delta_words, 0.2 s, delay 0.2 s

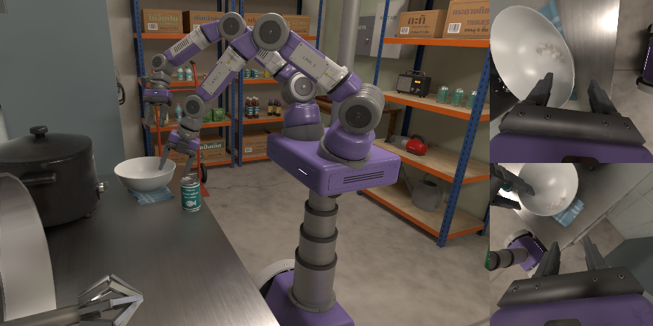R -328 311 1198, -9 87 -49, -98 0 18, 46. L -224 413 996, -37 93 -2, 93 37 6, 68. Camera 480, 1 36 93, 100 -2 0

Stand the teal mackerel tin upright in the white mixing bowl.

R right 0 L right 23 up 44 near 6 tipaway 3 ccw 6 open 18
